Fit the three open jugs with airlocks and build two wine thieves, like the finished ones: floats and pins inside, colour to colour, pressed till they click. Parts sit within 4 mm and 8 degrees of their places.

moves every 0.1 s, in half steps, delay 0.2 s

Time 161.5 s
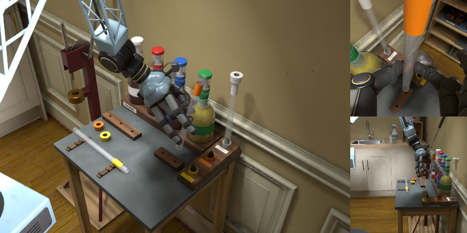C540 R515681465578562490487500401014t500480675i530595676m500517677r470595677e447535421

R558518506498492482500
R531526505500496489500
R510522501500498494500
hold
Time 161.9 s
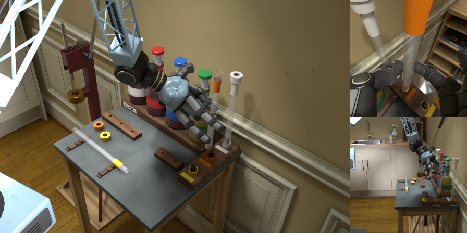C540 R528683467586551494493500400014t500480675i530595676m500517677r470595677e452542426

hold
R500500500
hold
R501504499
R504508496
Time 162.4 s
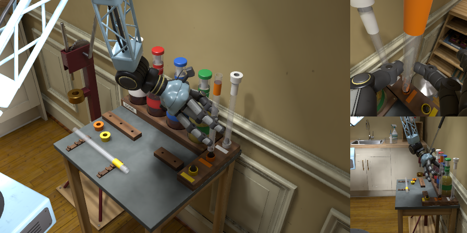C540 R529684467586550494493500400014t500480675i530595676m500517677r470595677e452544428

R506510494
R503510497
R500512500
R500512500
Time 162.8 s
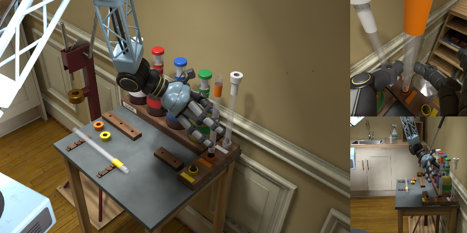C540 R529686466586550494493500400014t500480675i530595676m500517677r470595677e453545428

R500512500
R500510500
R500512500
R500512500
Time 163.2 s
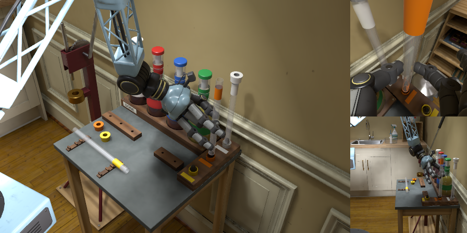C540 R529689466586550494493500400014t500480675i530595676m500517677r470595677e454547430

R500512500
R500512500
R500512500e510510501
R500512500
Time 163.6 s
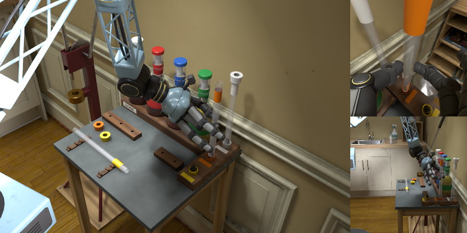C540 R529691466586550494493500400014t500480675i530595676m500517677r470595677e454549431

R500510500
R500510500
R499512499
R499512499
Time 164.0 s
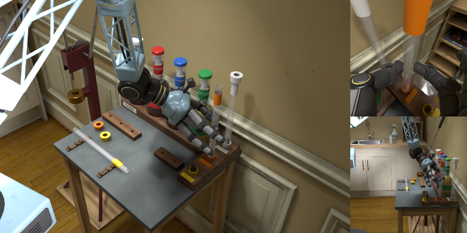C540 R529693466587550494493500400014t500480675i530595676m500517677r470595677e456551432

R500512500
R500512500
R500512500
R500512500
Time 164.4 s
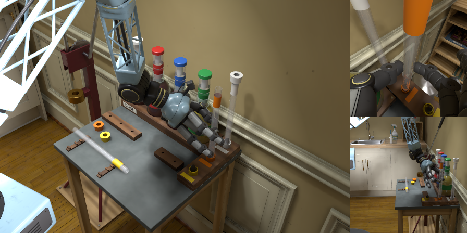C540 R529696466587550494493500400014t500480675i530595676m500517677r470595677e456553433

R499514499
R499518499
R499522499
R500524500
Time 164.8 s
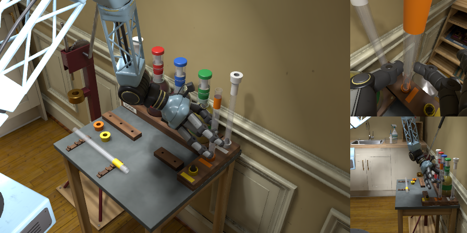C540 R529697466587549494493500400014t500480674i530595676m500517677r470595677e457554434

R500528497
R500532497
R500534497
hold
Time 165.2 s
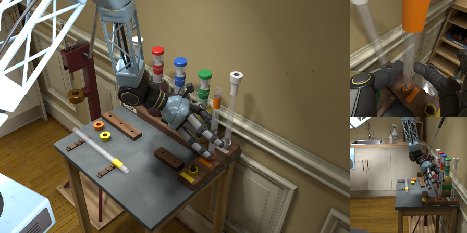C540 R529698467587549494493501400014t500480674i530595676m500517677r470595677e457555435

hold
R497514497t500527487m500458476
R496508499t500512496m500481493
R496508499t500499500m500499500
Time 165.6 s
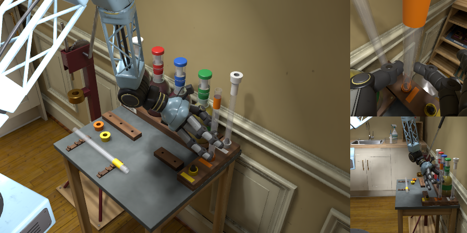C540 R529699466587549494493500400014t500480674i530595676m500517677r470595677e457555435

R499508499m500499500
Rm500500499
Rt500500499m500500499
Rt500499500m500501500
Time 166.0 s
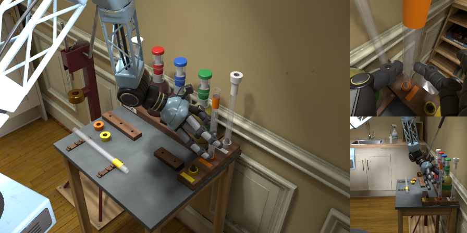C540 R529699466587550494493500400018t500478675i530595676m500519678r470595677e456555435

Rt500494500i500507497m500507500r500507497
Rt500490500i500518490m500510500r500517491
R497498500t500491501i500520488m500508500r500521487
R484492502t500496501i500518488m500503501r500518488
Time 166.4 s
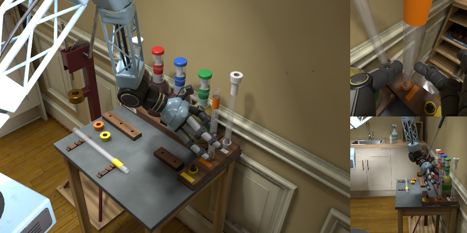C540 R529700466586550494493500400025t500475675i530599674m500523678r470599675e457555435

R469482503i500513491e489484494
R455474503i500508493r500508493
R448472502500502503500r500505495
R429476506500506514500i500504497r500504496
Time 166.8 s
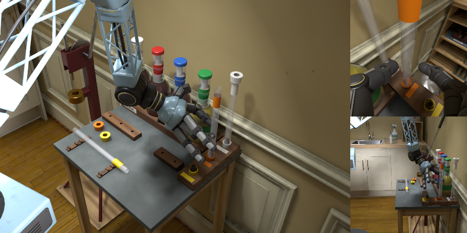C540 R524697467586550494493500400037t500469676i530622659m500529678r470620662e454552434

R412482512503510525500i500505496
R403496514505516535500e487456465
R401510515506520545500
R405522517508522549500
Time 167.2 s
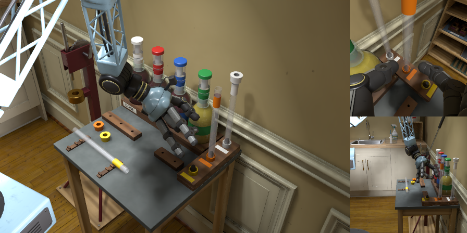C540 R509693468580560491488501401036t500469676i530623658m500528678r470624657e448543430

R408524517510522552500
R411528514515522554500
R417530514516522555500e559498451
R420532514519522555500e572508450
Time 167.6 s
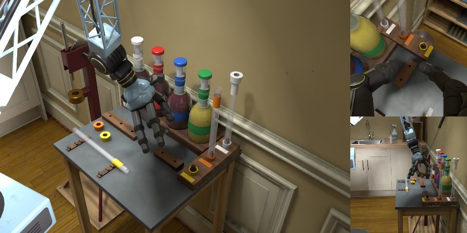C540 R488698471554583485473500404036t500469676i530625657m500528678r470624657e452539422

R421534512522524555500e577516447
R422534511523524553500e583524444
R421538509526524551500e590534445
R420540511529522551500e594544447
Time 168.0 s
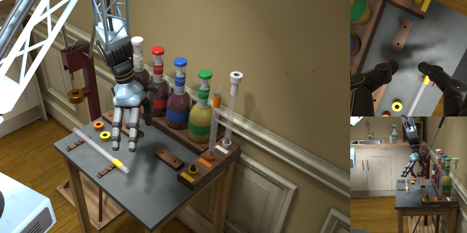C540 R470705474518598492457500410036t500469676i530625657m500528678r470624657e466542413

R418544509530522549500e596556448
R417546511530522546500
R415550509530522544500
R417552511529518536500
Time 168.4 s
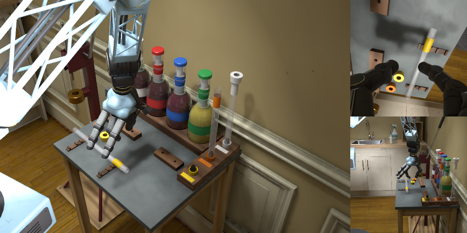C540 R452713476486598510443500418036t500469676i530625657m500528678r470624657e482552405

R424554509524516529500
R443550506519510521500
R469540503511506514500
R489524500
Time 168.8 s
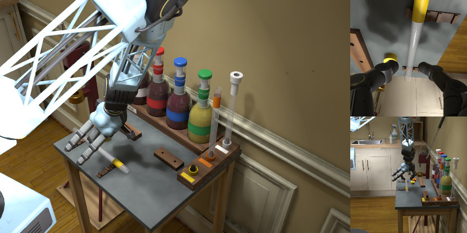C540 R435724479467589530433500426036t500469676i530625657m500528678r470624657e491564407

hold
hold
hold
R501506499t500501500m500497500
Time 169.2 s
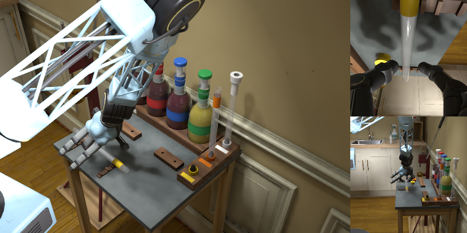C540 R433728479463587534432500427036t500469676i530625657m500528678r470624657e493568408

R504514499t500502500m500496499
R503524500t500510498i500497502m500484495r500497503
R503532500t500502500i500500499m500499500r500501500
R500532500t500505498i500499501m500493498r500499501
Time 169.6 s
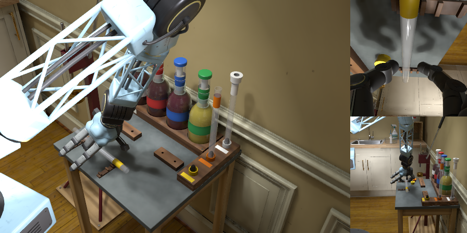C540 R433730479463587534432500427031t500470676i530624657m500525678r470624657e494570409

R500524500t500498501i500502498m500507502r500501499
R500512500
hold
hold
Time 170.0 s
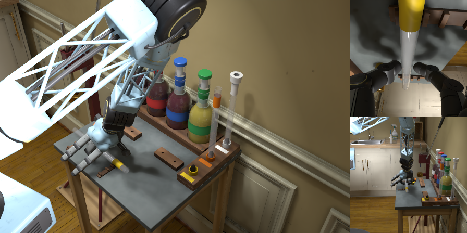C540 R433735479463587534432500427024t500474675i530624658m500521677r470624658e494574412

hold
Rt500503500m500497500
R501498501t500505500m500493500
Rm500496500
Rt500505500m500495500
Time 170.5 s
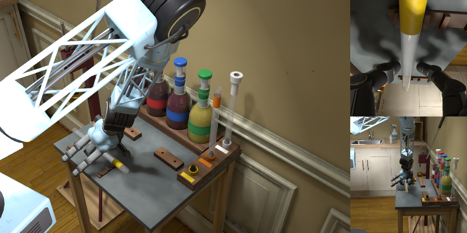C540 R433735479463587534432500427027t500474676i530624657m500524678r470624657e494574412

Rt500505500m500495500
R500496500t500501500m500499500
R500478500500502497500t500511495i500498502m500482492r500497503
R503456497497502494500t500523489i500496504m500464481r500493506
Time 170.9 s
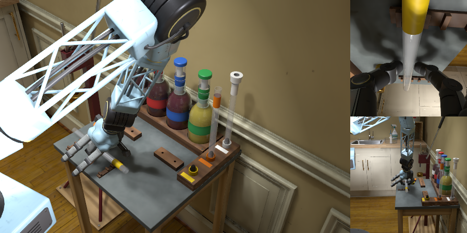C540 R434735479463587534432500427018t500478676i530624657m500520679r470624657e494573412

R514432494489500489500t500531484i500493506m500455472r500493506
R530418490483498483500t500531484i500492506m500454471r500492506
R547416487477500475500t500531484i500492506m500453471r500492506
R556420482473500471500i500492506r500492506
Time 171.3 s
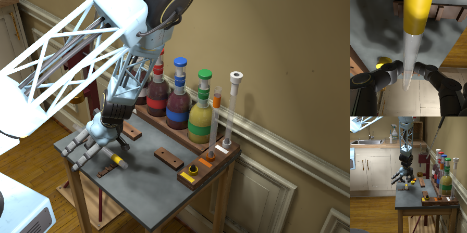C540 R436725478469590530432500427014t500480675i530619661m500518677r470618663e486559409

R563428481470500468500i500492505r500492505
R572438478467500468500i500492505r500492505
R572446478467500465500i500492505r500492505
R572450478466500464500i500492505r500492504
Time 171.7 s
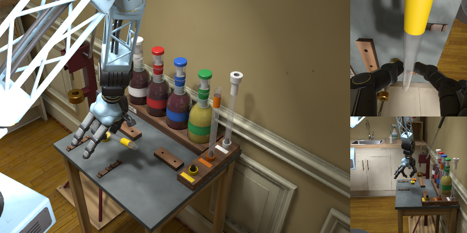C540 R448710474488599512432501427014t500481675i530609668m500518677r470608670e470541407

R572454478464502462500i500492504
R575458478464502462500i500492504r500496502
R575460478464502462500i500494503r500495502
R576462477463500461500
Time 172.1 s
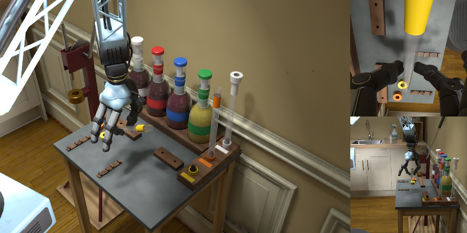C540 R464699469512599489432500427014t500480675i530599674m500518677r470599674e457535412

R576464477463500461500
R579468477464500462500
R582470474467502462500
R586470472467502462500
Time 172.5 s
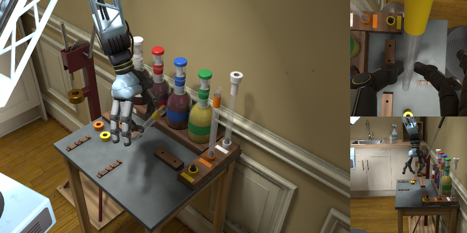C540 R480691463536587466431500427014t500480675i530595676m500518677r470595676e450537421

R589470472467500465500
R593472471469500466500
R590480471474500472500
R579488474480500478500e516536527
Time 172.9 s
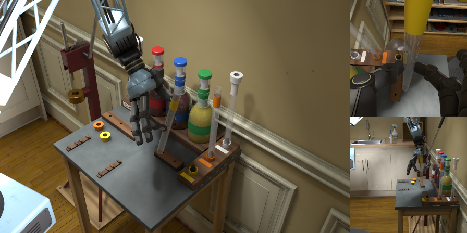C540 R498685457554566448431500428014t500481675i530595676m500518677r470594676e448544430

R556502480486500483500
R535514487491500489500
R513516496
hold
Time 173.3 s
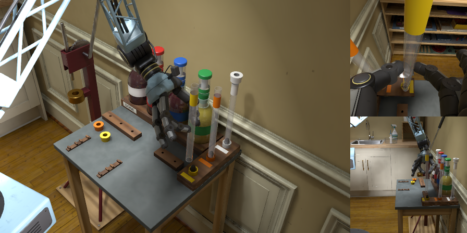C540 R513683452562551440430500428014t500480675i530595676m500518677r470594676e451550434

hold
hold
hold
R500504500
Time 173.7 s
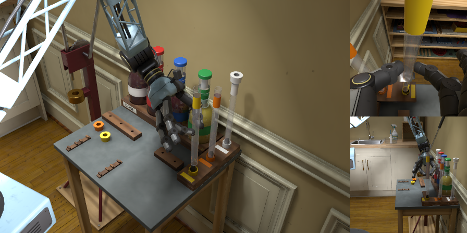C540 R513684452562550440431500428014t500481675i530595676m500518677r470594676e451551435

R499508499
R499512499
R499512499
R500512500
R500510500
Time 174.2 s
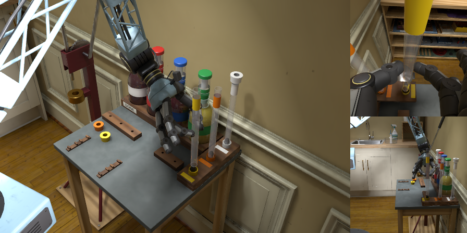C540 R513686452563550440431500428014t500481675i530595676m500518677r470594676e452552436

R500510500
R500512500
R500512500
R500512500
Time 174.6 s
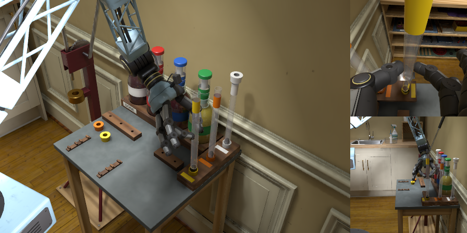C540 R513688452563550440431500428014t500481675i530595676m500518677r470594676e452554437

R500512500
R500512500
R500510500
R500510500
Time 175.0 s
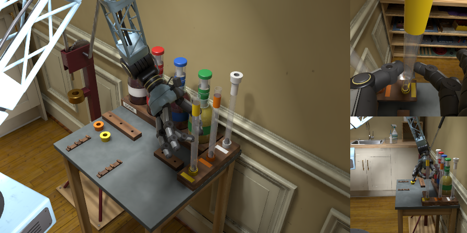C540 R513691452563550440431500428014t500481675i530595676m500518677r470594676e453556439

R500512500
R500512500
R499512499
R499512499
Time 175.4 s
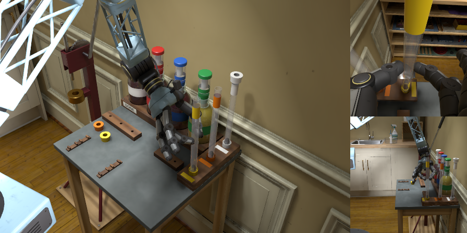C540 R513693452563550440431500428014t500481675i530595676m500518677r470594676e453557440

R500512500
R500512503
R499512501
R500512500
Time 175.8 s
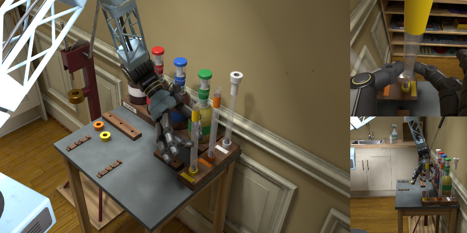C540 R513696452563550440431500428014t500481675i530595676m500518677r470594676e454559441

R501514499
R501518499
R499522499
R499526499
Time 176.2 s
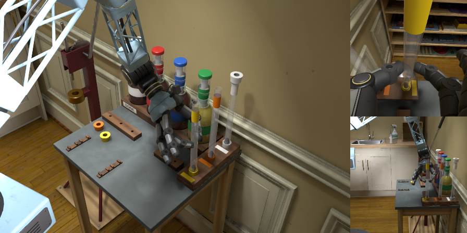C540 R513697452563549440431501428014t500481674i530595676m500518677r470594676e454560442

R500530497
R501534496
R503530497
hold
